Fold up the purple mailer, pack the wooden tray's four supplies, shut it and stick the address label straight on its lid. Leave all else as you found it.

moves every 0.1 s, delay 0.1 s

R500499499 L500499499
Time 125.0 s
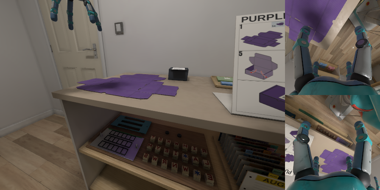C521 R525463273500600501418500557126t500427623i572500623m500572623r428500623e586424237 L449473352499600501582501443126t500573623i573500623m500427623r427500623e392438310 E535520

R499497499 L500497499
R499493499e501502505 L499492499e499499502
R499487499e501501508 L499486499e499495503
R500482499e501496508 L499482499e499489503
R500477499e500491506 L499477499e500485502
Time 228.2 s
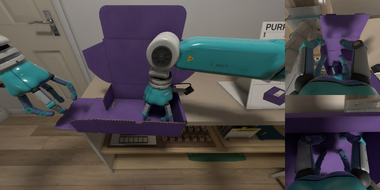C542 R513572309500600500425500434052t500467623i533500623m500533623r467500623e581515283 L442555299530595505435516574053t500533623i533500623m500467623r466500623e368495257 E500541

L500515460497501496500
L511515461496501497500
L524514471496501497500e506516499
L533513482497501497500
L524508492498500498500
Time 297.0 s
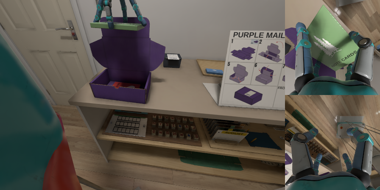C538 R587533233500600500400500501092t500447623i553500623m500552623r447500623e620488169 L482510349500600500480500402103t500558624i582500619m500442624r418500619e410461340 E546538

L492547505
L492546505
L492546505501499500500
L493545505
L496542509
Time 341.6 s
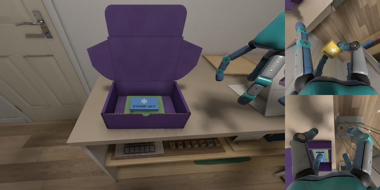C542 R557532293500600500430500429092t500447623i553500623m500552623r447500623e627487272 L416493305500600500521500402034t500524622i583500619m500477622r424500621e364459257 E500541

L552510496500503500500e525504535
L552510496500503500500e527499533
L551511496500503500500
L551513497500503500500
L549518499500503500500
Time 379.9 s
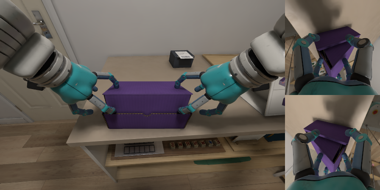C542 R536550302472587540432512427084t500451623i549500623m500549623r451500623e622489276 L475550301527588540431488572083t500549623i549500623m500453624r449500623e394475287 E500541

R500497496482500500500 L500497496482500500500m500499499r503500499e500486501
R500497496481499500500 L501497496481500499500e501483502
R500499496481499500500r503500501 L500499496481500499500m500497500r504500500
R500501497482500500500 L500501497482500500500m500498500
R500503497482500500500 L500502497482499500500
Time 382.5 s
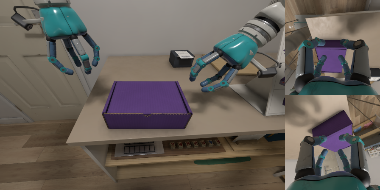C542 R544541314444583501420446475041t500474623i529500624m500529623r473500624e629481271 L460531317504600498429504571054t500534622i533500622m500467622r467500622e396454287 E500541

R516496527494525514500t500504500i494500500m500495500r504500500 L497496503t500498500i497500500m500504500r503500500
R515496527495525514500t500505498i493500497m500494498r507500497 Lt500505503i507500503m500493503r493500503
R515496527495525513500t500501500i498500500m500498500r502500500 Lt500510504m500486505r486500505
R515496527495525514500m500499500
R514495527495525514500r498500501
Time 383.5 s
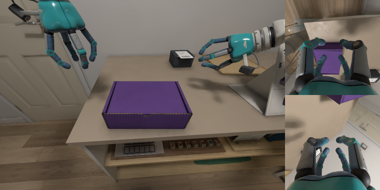C542 R559537346431553549472417548030t500479623i522500623m500522623r479500623e635488261 L458530319501600500430500571053t500533623i533500623m500467623r467500623e397452288 E500541

R512495527495525514500e493472519
R512496528495525514500e490471521
R513498528495525514500
R513501528495525513500e485489520
R509504529494525513500e483500519
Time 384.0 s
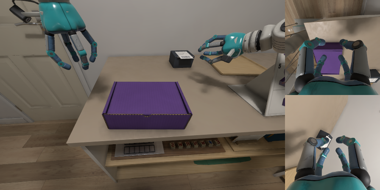C542 R566536363449542575524423559030t500479623i522500623m500522623r479500623e629477272 L458531319501600500430500571053t500533623i533500623m500467623r467500623e397452288 E500541

R505507529494525513500e483511515
R502512527494525513500e480520515
R499517524494525514500e478528513
R497517518495521512500e480529509
R498509509497512507500
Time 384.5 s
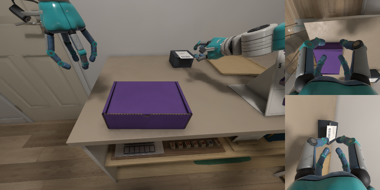C542 R568543377473542587562439548030t500479623i522500623m500522623r479500623e621485278 L458530319501600500430500571053t500533623i533500623m500467623r467500623e397452288 E500541

R499500501500504502500
L500498499
hold
hold
R500507505
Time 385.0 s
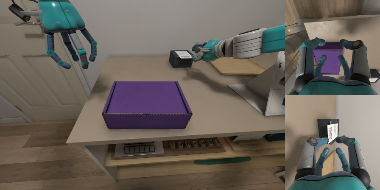C542 R567544378478542588568441545030t500479623i522500623m500522623r479500623e618489279 L458530319501600500430501571053t500533623i533500623m500467623r467500623e397452288 E500541

R499515511e487520502
R498518514500499500500e483522503
R498516515t500501500i499500500r501500500e481518504
R498513516500499500500t500504498i493500497m500495498r506500497e479514506
R497510515t500501500i498500500m500498500r501500500e479512507
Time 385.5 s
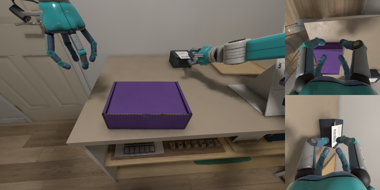C542 R567553385477542588567441545029t500479623i521500623m500522623r479500623e611497281 L458531319501600500430500571053t500533623i533500623m500467623r467500623e397452288 E500541

R496504514
R496500512i502500501
R497498511
R498498509t500504500i496500500m500497500r504500500
R498497506t500505500i495500500m500496500r505500500
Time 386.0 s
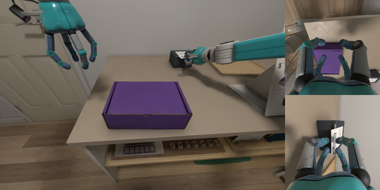C542 R565555393476542588567441546026t500480623i519500623m500520623r480500623e601501284 L458530319501600500430500571053t500533623i533500623m500467623r467500623e397452288 E500541

R499496502t500505500i495500500m500496500r505500500
R500495500t500505500i494500500m500496500r505500500
R501495499t500505500i495500500m500496500r505500500
Rt500505500i494500500m500496500r505500500
R500498499t500505500i494500500m500495500r506500500
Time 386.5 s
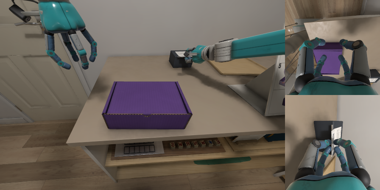C542 R565553394477542588567441546012t500489623i511500624m500514623r488500623e600500285 L458530319501600500430500571053t500533623i533500623m500467623r467500623e397452288 E500541

Rt500505500i494500500m500495500r506500500
Rt500505500i494500500m500495500r506500500
Rt500500499i499500499m500495500r506500499
Rt500500499m500495500r502500499
R500498499t500502499i497500498m500497499r504500498
R499494498t500511495i483500491m500488492r515500491
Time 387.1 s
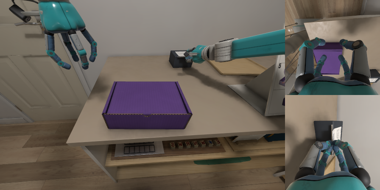C542 R565553394477542588567441546004t500491624i509500624m500509624r492500625e600500286 L458530319501600500430500571053t500533623i533500623m500467623r467500623e397452288 E500541

R500489497t500519489i472500482m500477483r526500482
R500484497t500521486i470500478m500474480r530500477
R501481496t500518489i476500483m500479485r525500482
R500477496t500517489m500480486
R500474496
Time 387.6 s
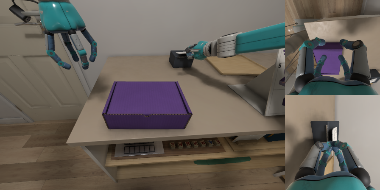C542 R564548393476542588567441546000t500493623i506500623m500506622r494500624e604495286 L458530319501600500430500571053t500533623i533500623m500467623r467500623e397452288 E500541

R500470495
R500468495i476500483e511470502
R501478496m500479485r525500482
Rt500517489i475500482
R500499499t500518488m500478484r526500481
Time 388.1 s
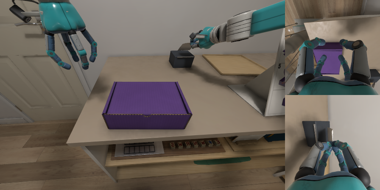C542 R565535391477542588567441546000t500494623i506500623m500506622r494500624e610482287 L458531319501600500430500571053t500533623i533500623m500467623r467500623e397452288 E500541

Ri474500481m500477483r526500480
Rr527500480
Rt500519487i473500480m500476482r527500479
R499498499i473500479r528500478
Rt500519486i472500478m500476481
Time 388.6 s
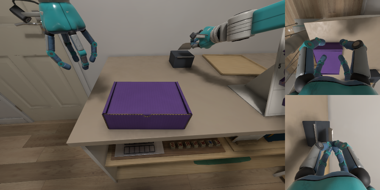C542 R565535391477542588567441546000t500494623i506500623m500506622r494500623e610482286 L458531319501600500430501571053t500533623i533500623m500467623r467500623e397452288 E500541

Rt500520486m500475481r529500477
R500498499m500475480
hold
Rt500521485i471500477m500474479r530500475
R495497491t500521484i470500475m500473478
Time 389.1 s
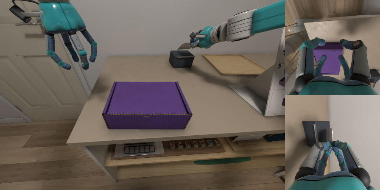C542 R564535391477542588567441546000t500494623i506500623m500506622r494500623e610482286 L458531319501600500430500571053t500533623i533500623m500467623r467500623e397452288 E500541

R486496476501500500500t500522484r531500474
R480495465502501500500
R478495463502501500500e513502491
R478495463502501500500e509501494
R478495463e508502494
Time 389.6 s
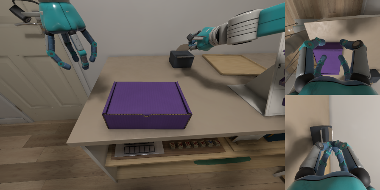C542 R557534378477540589567441544000t500494623i506500623m500506622r494500623e615483283 L458531319501600500430500571053t500533623i533500623m500467623r467500623e397452288 E500541

R478496462502501500500e505505495
R478496463e502506497
R477496463502501500500e500508498
R477496463e498509499
R477497463502500500500e495510501
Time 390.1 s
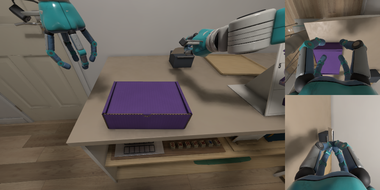C542 R546532359479538590568439541000t500494623i506500623m500506622r494500623e617485281 L458530319501600500430500571053t500533623i533500623m500467623r467500623e397452288 E500541

R477497463502501500500e492512502
R477498463e489514503
R476499463502501500500e486516504
R476500463e484519504
R476500464502501500500e483521503
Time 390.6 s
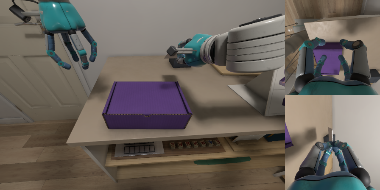C542 R533531339480535592568438538000t500494623i506500623m500506622r494500623e613491282 L458530319501600500430500571053t500533623i533500623m500467623r467500623e397452288 E500541

R477500464e479521503
R476501463502501501500e476521503
R476502463e473523502
R476502464502501500500e471527499
R476504465e471536490 L512500500499500501500
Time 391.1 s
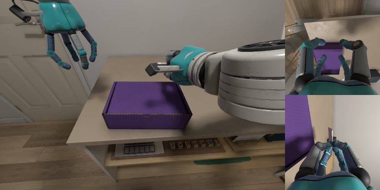C542 R521533320481532593569438536000t500494623i506500623m500506622r494500623e601503284 L458530319501600500430500571053t500533623i533500623m500467623r467500623e397452288 E500541

R475507465502501500500e472543481 L532502501497500501500
R475511467e471545474 L548504501496500500500
R474515470502501500500e472544469 L552504501496500500500
R479513477e478533474 L551504502496500500500
R490505488e490515487 L551504501496500500500
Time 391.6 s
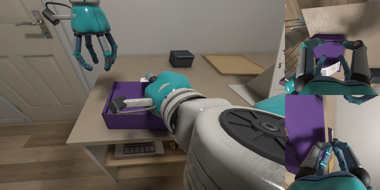C542 R507538302483529594570436533000t500494623i506500623m500506622r494500623e586524273 L475532319500600494430504571053t500533623i533500623m500467623r467500623e412455294 E500541

R498500497 L551504501496500500500
L551504502496500500500
L539503501497500499500
Rt500522483i470501476m500473479 L519501499
hold
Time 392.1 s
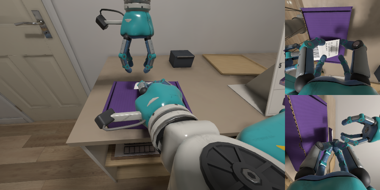C542 R505540300483529594570436532000t500494623i506500623m500506622r494500623e583528270 L502535320500599486430510570053t500533623i533500623m500467623r467500623e438463298 E500541

L499499500
L499499500500500500500
hold
hold
hold
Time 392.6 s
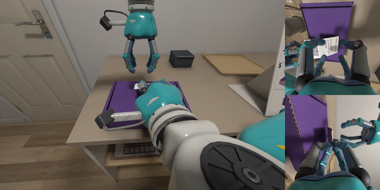C542 R505539300483529594570436532000t500494623i506500623m500506622r494500623e583528270 L502535320500599486430510570053t500533623i533500623m500467623r467500623e438463298 E500541

hold
R501500500
hold
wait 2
R506500499e508504492 L515502497499500500500
R512502499e516508486 L528506495498500500500
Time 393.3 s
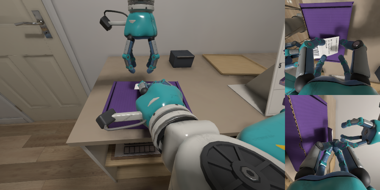C542 R505540300483529594570436532000t500494623i506500623m500506622r494500623e584528270 L502535320500599486429510570053t500533623i533500623m500467623r467500623e438463298 E500541

R511505499e513506488 L523510494498500500500
R504508499 L508513495498500500500
R498510500 L500514497498500500500
R499510501 L501515497498500500500
R501510500499499500500 L502515496498500500500
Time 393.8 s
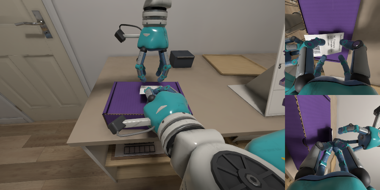C542 R508545300483529594570436532000t500494623i506500623m500506622r494500623e588531264 L510543318500598481430513570053t500533623i533500623m500467623r467500623e448470296 E500541

R500509500 L501514496498500500500
R499505500 L500511498
R500501499t500523482i470501476m500474479r531501474 L500509499
Ri470501476r531501474 L500507499
Ri470501476r531501474 L500507499
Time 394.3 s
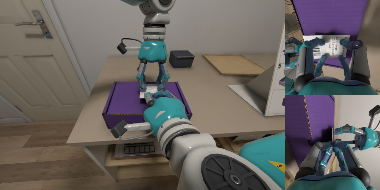C542 R508548300482530594570436534000t500494623i506500623m500506622r494500623e589532264 L510550317500598479429515569053t500533623i533500623m500467623r467500623e449474296 E500541

Ri471501476r531501474 L500507499
Ri471501476r531501474 L500507499
Ri470501477r531501474 L499505499
hold
Rt500522483i470501477r531501474
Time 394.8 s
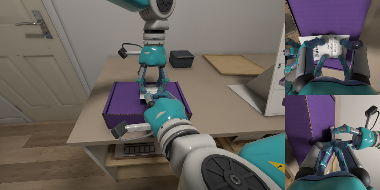C542 R508548300482530594570437534000t500495622i506500623m500506622r494500624e589532264 L510552317501598479430515569053t500533623i533500623m500467623r468500623e450476295 E500541

Ri470501476r531501474 Lr498500500
Rt500517488i476501483m500479485r525501482
Rt500506497i491500496m500492496r509500495 Lt500501500
Rt500499500i501500500m500501500r499500500 Lr497500501
Rt500498500i502500500m500502500r498500500
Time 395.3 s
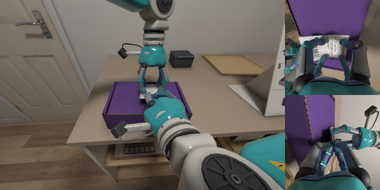C542 R508548300482530594570437534000t500494623i506500624m500507623r493500624e589532264 L510552317501598479430515569052t500533623i533500623m500467623r468500623e450476295 E500541

Rt500497499i503500499m500503499r497500499
Rt500495500i503500499m500503499r496500500
R500499499t500489501i510500499m500509500r489500500
Rt500487501i510500499m500507501r488500500 Lr497500501
Rt500486502i506500500m500505501r487500500 Lt500502500
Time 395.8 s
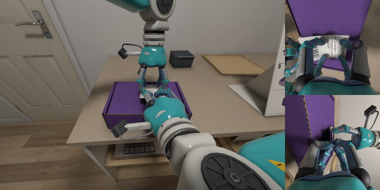C542 R508548301482530594570436533009t500491621i513500623m500514622r491500622e589532264 L510552317500598479430515569052t500532623i533500623m500467623r468500623e450476295 E500541

Rt500485503i502500500r487500501
R500498497t500485504r487500503 Lt500502501r496500501
R500499492t500489504i497500499m500498499r491500503 L499501500
R500499488t500502500i487500494m500487494r505500498
R500500486t500518493i477500487m500477487r523500489e497504497
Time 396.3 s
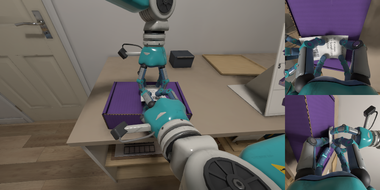C542 R509548299482530594570436533020t500480622i514500622m500513622r479500623e589532263 L510552317500598479430515569052t500532623i533500623m500467623r467500623e450476295 E500541

R499500485t500524488i473500481m500473481r533500479 Lt500503501
R500499485t500515491i482500486m500481486r526500482
R503499487t500506497i485500490m500485490r517500489e502507488
R515498491500498500500t500501500i491500495m500491495r511500494e518501491 Lr497500501
R528495495501496500500t500493504i503500501m500504501r499500500e534491496
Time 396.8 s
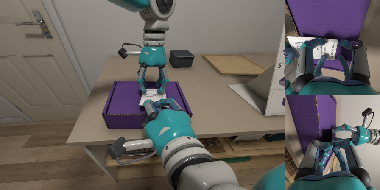C542 R509548292482530594570437534000t500495617i506500618m500506618r492500619e589534260 L510552317500598480430515569053t500532623i533500623m500467623r467500623e450476295 E500541

R536493497501495500500t500486506i512500505m500513505r489500504e543483499 Lt500503500
R536493499500495500500t500486506i513500504m500514504r487500504e544479499
R538492504499496500500t500484506i514500504m500514504r482500505e546472500
R540491509498497500500t500491502i509500501r484500502e547465500
R541490514496497499500m500505501r488500502e547459499
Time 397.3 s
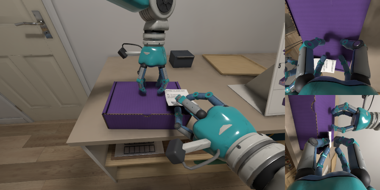C542 R529545293474530592566437540027t500480623i520500623m500520623r478500623e610525259 L510552317500598480430515569054t500534623i533500623m500467623r467500623e450476296 E500541

R541490518496497499500i502500500m500502500r493500500e545454497 L499501499501500500500
R540489520496497500500e541450496 L499503499507500501500
R538488522496497500500r500500499e536447494 L499504498514500501500t500501501
R536488523496497499500r502500500 L499504496514500500500
R534489523496497499500r503500500 L499503493510500500500
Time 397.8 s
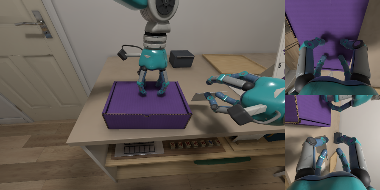C542 R550540303469537587563439548033t500477623i523500623m500523623r470500623e633500258 L510553317500600493430505571054t500534623i533500623m500467623r467500623e448473296 E500541

R521493514r504500500 L499502490505500500500
R508496505r505500500 L500501487
L499501486t500499500r499500501
Rr504500500 L499501486
R500499499 L500501486r502500501
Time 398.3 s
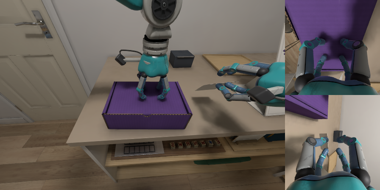C542 R557537308468540586562441551033t500477623i523500623m500523623r475500624e640487254 L510554312501600500430500571055t500535624i533500623m500467623r463500624e446469297 E500541

Rr503500499 L500501486t500499500
L500501486t500499499r504500500
L499501487r505500500
L499501491r506500500
Rr499500500 L499500495r506500499
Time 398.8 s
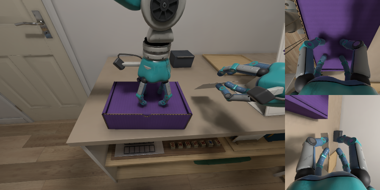C542 R557537308468540586562440551033t500477623i523500623m500523623r478500623e640487254 L510554306501600500430500571053t500533623i533500623m500467623r464500624e445468297 E500541

L500493497r506500499
L500486498
L500481500r501500500
Rr499500500 L500482499r498500500
L500488499
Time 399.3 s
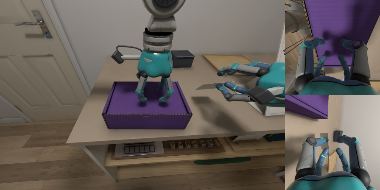C542 R557537308468540586562440551033t500477623i523500623m500523623r477500623e640487254 L510547305500600500430500571053t500533623i533500623m500467623r469500623e444464297 E500541

hold
hold
hold
R495491499504500502500 L495488502499500500500
R490483499509499504500 L489478505497500500500
R488479498511499504500r500500501e496509502 L487474507496499500500
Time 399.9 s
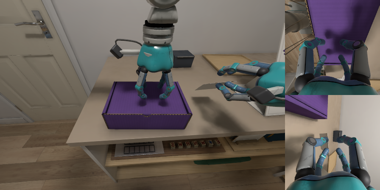C542 R556535308467536587563440549033t500477623i523500623m500523623r477500623e639488253 L509543306500600499430501571053t500533623i533500623m500467623r467500623e441461297 E500541

R487480498511500504500 L488476508496499500500
R483486497509500504500 L495480515496500500500
R478492496506499503500 L502485522495500500500
R474498495504499502500 L506489525494500500500
R470501494503499502500r500500499e478527515 L506490524495500500500
